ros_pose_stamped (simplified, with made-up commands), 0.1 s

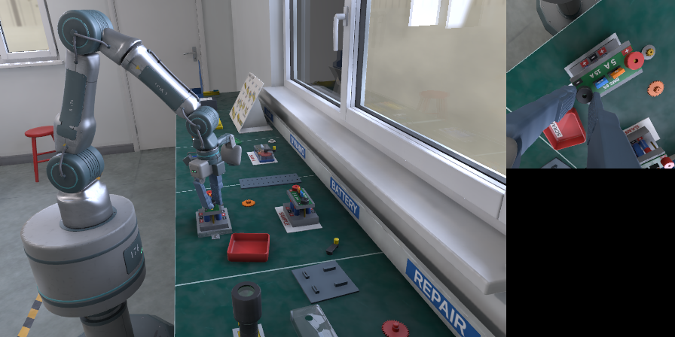R 459 -35 105, 5 4 -100, 59 80 6, 24. Base. Camera 647 -1026 629, -7 92 -39, 100 5 -5
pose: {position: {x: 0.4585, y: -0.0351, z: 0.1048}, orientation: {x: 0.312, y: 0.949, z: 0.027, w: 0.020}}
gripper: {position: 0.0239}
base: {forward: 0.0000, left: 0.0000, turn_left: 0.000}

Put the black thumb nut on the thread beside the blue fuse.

pose: {position: {x: 0.4589, y: -0.0354, z: 0.1009}, orientation: {x: 0.312, y: 0.949, z: 0.027, w: 0.020}}
gripper: {position: 0.0138}
base: {forward: 0.0001, left: -0.0002, turn_left: 0.000}
